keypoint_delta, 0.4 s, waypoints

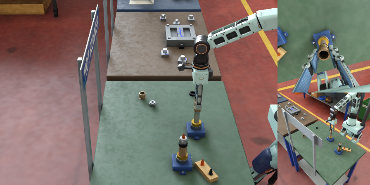R 253 1016 1474, 2 100 1, 5 -1 100, 32. Base. Camera 1179, 0 55 84, 100 1 0

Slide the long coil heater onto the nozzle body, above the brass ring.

R500543501502499531499500468 B500500500
